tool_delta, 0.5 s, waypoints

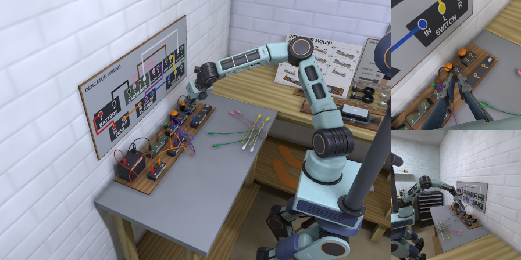R -28 848 1248, -31 83 47, 86 3 50, 11. Base. Camera 1009, 0 63 77, 100 0 0

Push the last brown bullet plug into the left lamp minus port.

R494473580501530491489 B499500500
